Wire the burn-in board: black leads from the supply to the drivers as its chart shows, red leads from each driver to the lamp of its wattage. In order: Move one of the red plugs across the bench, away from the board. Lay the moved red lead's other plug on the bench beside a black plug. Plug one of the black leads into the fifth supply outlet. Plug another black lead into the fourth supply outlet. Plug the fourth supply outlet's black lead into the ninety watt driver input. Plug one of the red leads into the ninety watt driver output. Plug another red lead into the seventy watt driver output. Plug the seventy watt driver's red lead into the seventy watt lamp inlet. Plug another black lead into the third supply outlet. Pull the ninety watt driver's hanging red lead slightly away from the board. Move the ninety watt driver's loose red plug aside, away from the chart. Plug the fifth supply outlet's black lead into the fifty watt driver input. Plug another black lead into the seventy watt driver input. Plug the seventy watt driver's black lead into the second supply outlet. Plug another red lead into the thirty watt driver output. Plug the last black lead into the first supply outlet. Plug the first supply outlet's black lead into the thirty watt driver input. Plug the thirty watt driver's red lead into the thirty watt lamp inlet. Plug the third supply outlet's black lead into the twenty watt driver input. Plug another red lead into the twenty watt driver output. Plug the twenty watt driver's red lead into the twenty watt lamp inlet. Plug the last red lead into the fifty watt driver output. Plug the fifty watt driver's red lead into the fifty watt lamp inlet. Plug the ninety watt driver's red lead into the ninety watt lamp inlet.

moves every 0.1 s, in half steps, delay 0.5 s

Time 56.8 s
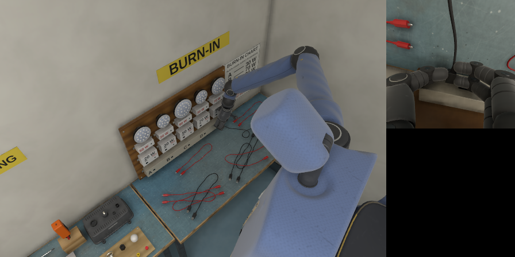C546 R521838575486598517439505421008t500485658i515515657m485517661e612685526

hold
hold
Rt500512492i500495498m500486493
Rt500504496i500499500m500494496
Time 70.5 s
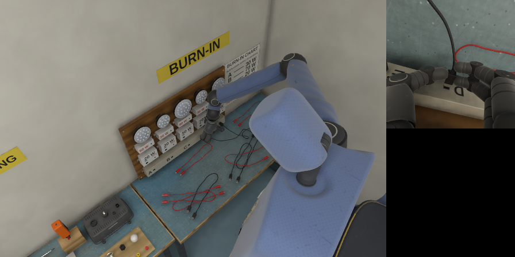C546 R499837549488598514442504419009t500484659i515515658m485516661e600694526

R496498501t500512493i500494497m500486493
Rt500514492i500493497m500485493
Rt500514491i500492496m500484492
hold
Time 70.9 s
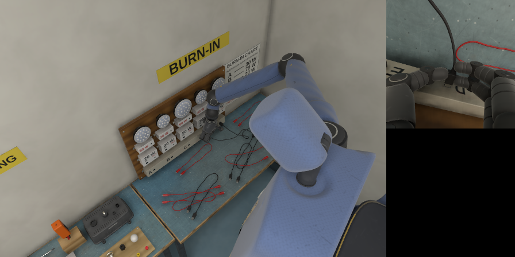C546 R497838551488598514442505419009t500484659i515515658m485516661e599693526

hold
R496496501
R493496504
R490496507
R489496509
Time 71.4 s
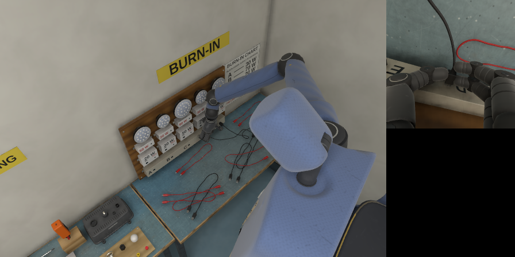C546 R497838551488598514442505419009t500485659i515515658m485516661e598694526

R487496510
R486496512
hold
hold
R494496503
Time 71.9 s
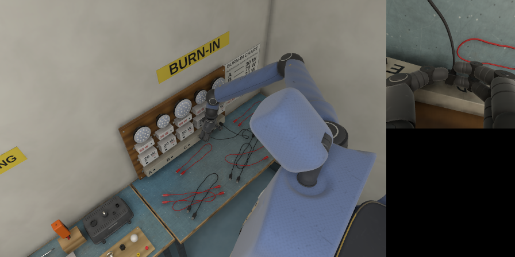C546 R497838552488598514442505419008t500485659i515514658m485517661e597694526

R499496499
R501496496
R500496494
R500496494
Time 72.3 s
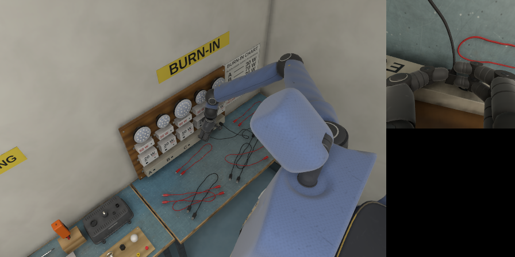C546 R496838553488598514442505419008t500485658i515515658m485517661e597694526

hold
hold
hold
hold
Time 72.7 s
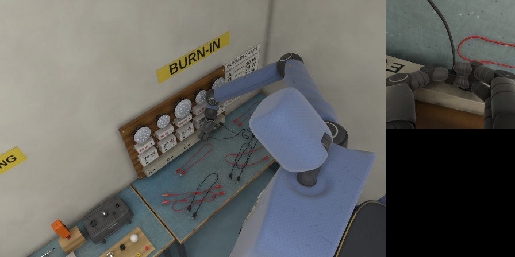C546 R496838552488598514442505419009t500485659i515515658m485516661e597694526

Rt500509494i500496498m500489494
Rt500499498i500503500m500499497
Rt500492501i500508502m500506499
Rt500491501i500508502m500507499
Rt500491501i500507502m500507500
Rt500497500i500503501m500503500
Ri500501500
R501496496i500499500
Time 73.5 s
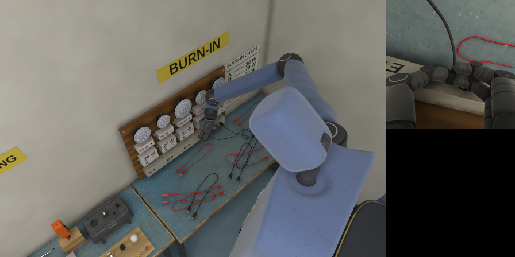C546 R496838552488598514442505419011t500483658i515516658m485516660e597694526

R506492491
R512486484
R522476474
R533468463
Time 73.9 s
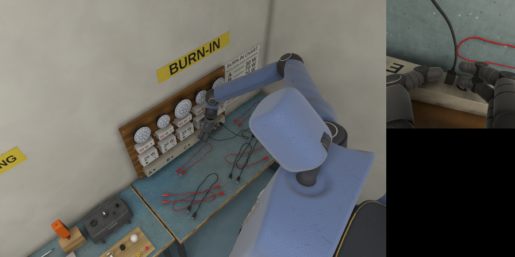C546 R496838552488598514442505419026t500475659i515523660m485523660e597694526

R547460462500506500500
R560458466500512500500
R577454477500522500500e571476490
R592450486500532500500e582468487
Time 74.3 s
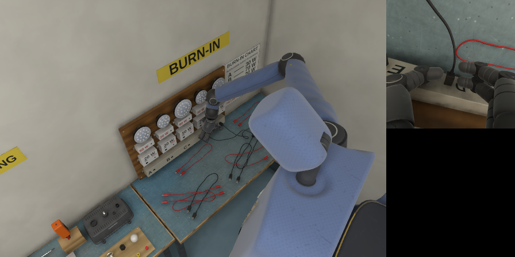C546 R499835549488598514442505419025t500475659i515523660m485523660e601693526

R599448495500540500500
R603450500500546500500
R602450504499550499500
R601454505499552499500
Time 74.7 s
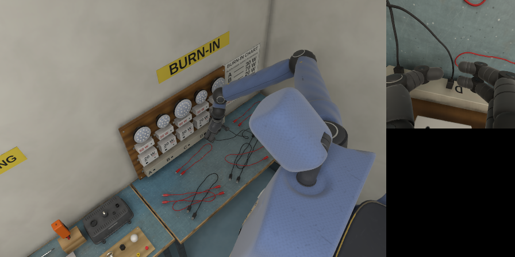C546 R513826543489598516433505426025t500475659i515523660m485523660e615689525

R596458507501552499500
R596464507501554499500
R598470508501556499500
R596478507499554499500
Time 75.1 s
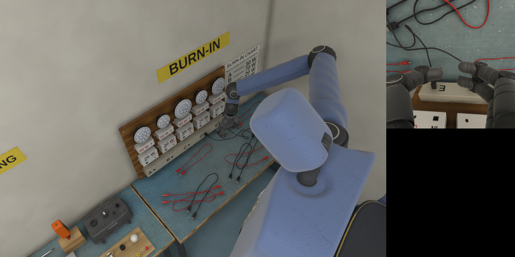C546 R534816543495598519412504452025t500475659i515523660m485523660e633683520

R598484508499556499500
R596492507500556497500
R598498508501556499500
R598504508501556499500
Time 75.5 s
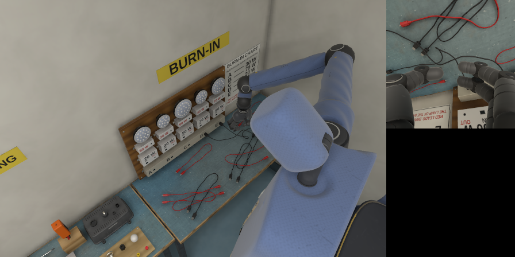C546 R555810545502598520401504489025t500475659i515523660m485523660e648679514

R598512508501556499500
R595518508500554497500
R598526508500554497500
R599532510501552499500
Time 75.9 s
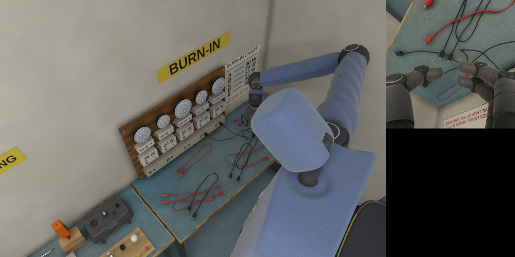C546 R575809547510598517404505529025t500475659i515523660m485523660e659677508

R599536510500550500500
R598542508500550500500
R592552508501548499500
R584562508501542499500
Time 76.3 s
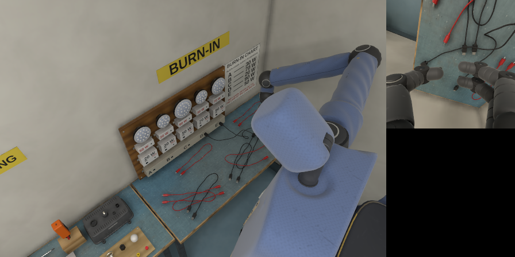C546 R596814549517598512423506564025t500475659i515523660m485523660e666676503

R567568506500536500500
R547568503501528501500
R527560501503518500500
R516550498503512500500
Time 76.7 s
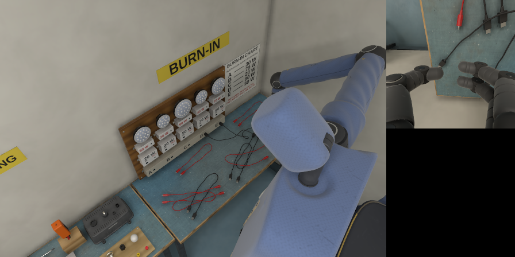C546 R613823551520598506447506585025t500475659i515523660m485523660e671675500

R504532499501508501500
R501520496
R500508497
hold
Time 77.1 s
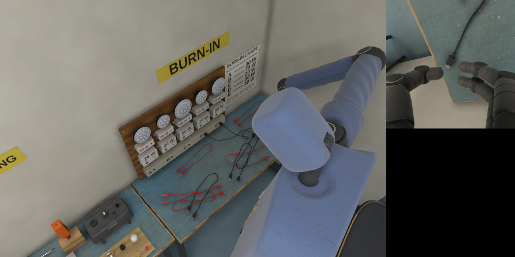C546 R624838553521598501466506594025t500475659i515523660m485523660e667677503

hold
hold
R499516496500510500500
R497536494500518500500
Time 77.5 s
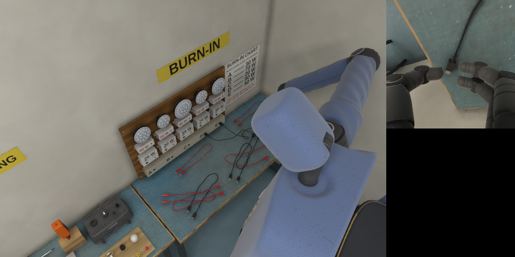C546 R625843553521598501469506595025t500475659i515523660m485523660e665679504

R497540494
R499530496500504500500
R500520497
R501514496
R500512494i500502502
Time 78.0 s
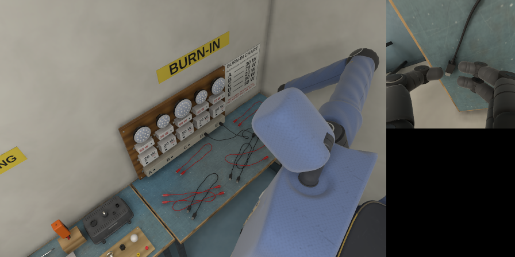C546 R624847552521598499475506597025t500475659i515523660m485523660e662681506

Ri500503504
hold
Ri500503505
R501508493t500505500i500501505m500496500
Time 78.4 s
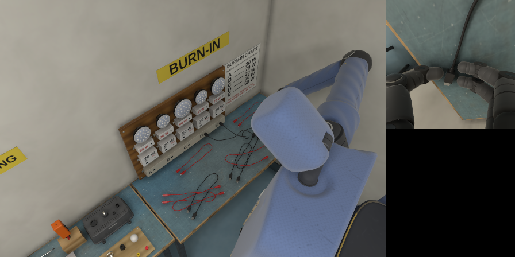C546 R624852553520598499478505597024t500475659i515521657m485523660e660683507

Ri500499504m500495500
Rt500505500m500495500
Rt500504500m500495500
Rt500503500i500499504m500495500
Rt500503499m500495500
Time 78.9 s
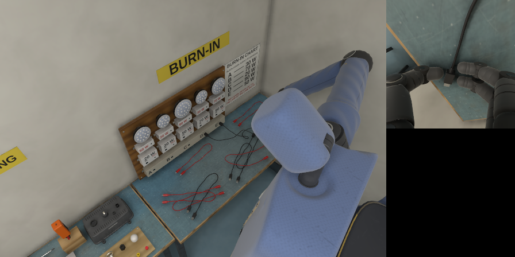C546 R624852553520598500478505597024t500476659i515521657m485523660e660683507

Rt500499499i500503503m500500499
Rt500501498i500502502m500499498
Rt500502498i500500502m500498498
Rt500503498
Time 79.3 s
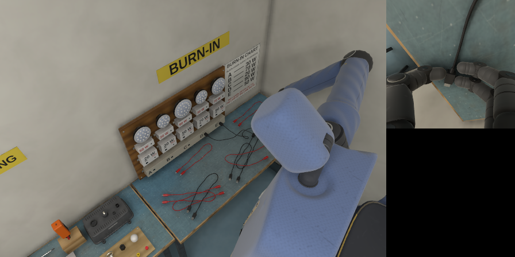C546 R624852553520598500478505597014t500482659i515520657m485517660e660683507

Rm500497499
hold
hold
hold
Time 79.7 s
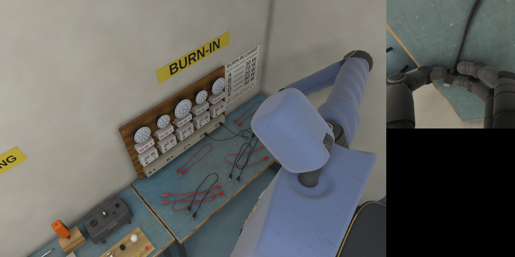C546 R624852553520598500478505597014t500482658i515521656m485516659e660683507

hold
hold
hold
hold
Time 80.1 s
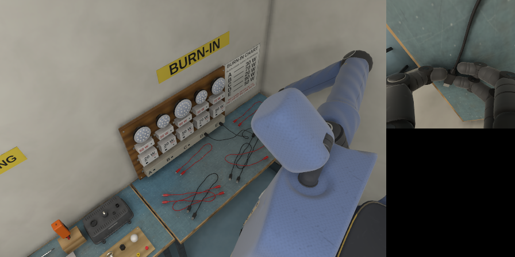C546 R624852553520598500478505597013t500483657i515521656m485516659e660683507

R501504493t500506497i500496502m500494498
R500500492t500510495i500492500m500491496
R497496492t500511494i500492499m500490495
R494488494t500512493i500493499m500488494
R486468495499498499500t500513493i500494499
R480446495499494499500t500510495i500497500m500490496
R473422491500486497500t500509495
R469406489500478500500t500510494i500496499m500489495
R460394487500470500500t500511493i500494498m500487494
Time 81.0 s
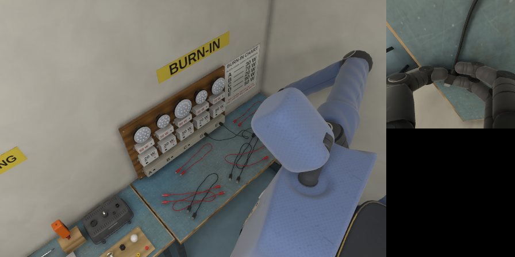C546 R624851552521598499477506597010t500484658i515516656m485516660e660683507

R456392485499464499500t500513493i500493498m500486494
R446396484499460499500t500513492i500493497
R439400483499456499500t500514492
R435408478499454499500i500493497m500485493
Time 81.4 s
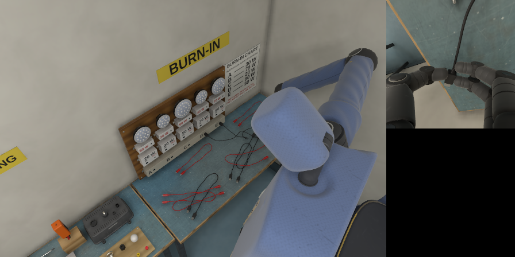C546 R618837551521598501468506595010t500484658i515516657m485516660e666678504

R430414474499452499500
R423424470499450499500
R419430469499448499500
R415440468499448499500
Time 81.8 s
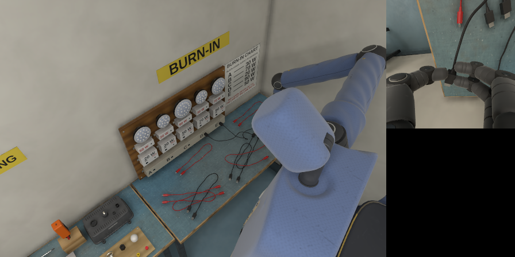C546 R606813548519598508440505580009t500484658i515515658m485516661e671673500

R412448465499450499500
R409458465499448499500
R407464463499448499500
R407470461499448499500
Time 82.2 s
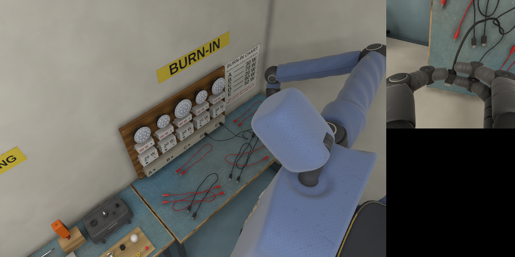C546 R593800544516598514418506557009t500484659i515515658m485516661e671672500

R406476459499448499500
R405480463500448500500e450508532
R403484468500448500500e445506531
R398488471499448501500e440508531
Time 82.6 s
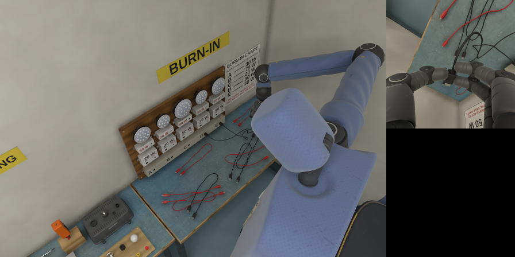C546 R574791537511598518403507523009t500484659i515515658m485516661e664675505

R399494475497450500500e437510531
R412504490500456500500
R422512503500462500500
R442526519500468500500
